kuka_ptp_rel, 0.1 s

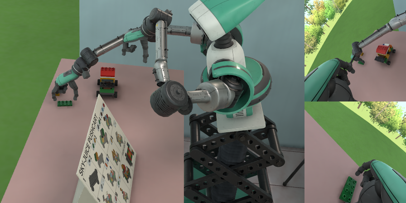R joints 103 14 -101 58 70 -49 42, 726 -27 34, 0 0 -100, 98 22 0, 47, tips 15 4 123, 15 89 124, 6 43 74, -10 40 66, -22 39 60. L joints 121 46 -65 122 89 -92 52, 435 61 325, -1 0 -100, -90 43 1, 53, tips 15 0 125, 15 -93 126, 6 -44 74, -10 -40 66, -22 -39 59. Torso joints 142. Base. Camera 349 1708 1251, 0 -82 -57, -100 -6 8

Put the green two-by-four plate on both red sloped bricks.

R: PTP_REL {A1 -0.51, A2 -0.16, A3 -0.07, A4 -0.33, A5 -0.33, A6 0.41, A7 0.08}
R: GRIP(47.4)
L: GRIP(53.6)
